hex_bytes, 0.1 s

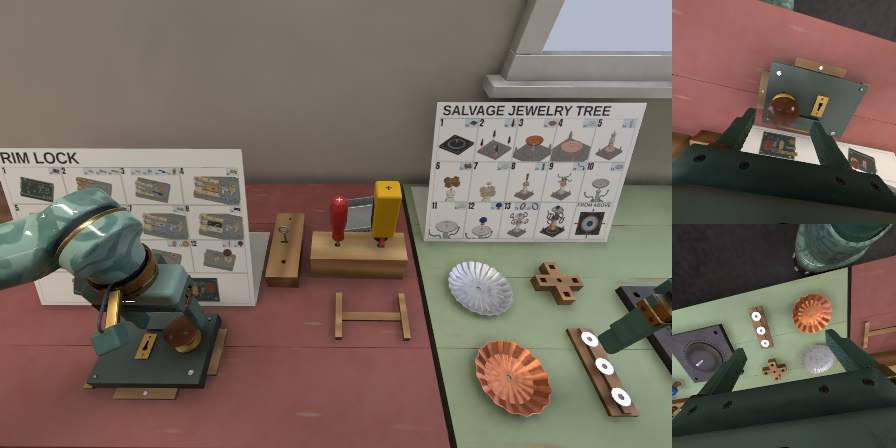R 370 346 135, 0 100 0, -100 0 0, 110. L -255 453 209, -1 100 0, -100 -1 0, 76. Base. Head 0 48. Camera 565, 0 74 67, 100 0 0

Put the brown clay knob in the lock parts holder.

8008008008008008000007FE8008298008008004D4800800800800800
